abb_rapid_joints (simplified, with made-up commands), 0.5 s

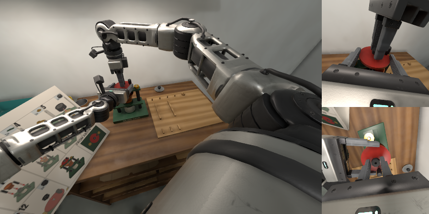R joints 99 33 -98 63 -82 91 -30, 568 -248 215, 0 0 -100, 85 -52 0, 28. L joints 76 -5 -100 67 -17 -24 -77, 563 -243 199, 64 -75 -16, -76 -65 0, 81. Torso joints 404. Base. Head -44 44. Camera 98 -57 501, 52 -50 -69, -70 -72 0
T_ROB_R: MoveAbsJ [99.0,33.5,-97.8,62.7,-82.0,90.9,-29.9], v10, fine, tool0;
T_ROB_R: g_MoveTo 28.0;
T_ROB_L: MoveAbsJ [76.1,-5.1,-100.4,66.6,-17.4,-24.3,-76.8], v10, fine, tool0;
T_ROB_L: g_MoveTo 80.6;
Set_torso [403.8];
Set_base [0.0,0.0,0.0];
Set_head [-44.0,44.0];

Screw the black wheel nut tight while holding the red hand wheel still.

T_ROB_R: MoveAbsJ [98.4,33.6,-97.0,62.7,-82.7,91.2,-89.5], v10, fine, tool0;
T_ROB_L: MoveAbsJ [76.0,-5.3,-100.9,66.1,-16.9,-24.0,-76.9], v10, fine, tool0;
T_ROB_L: g_MoveTo 60.4;
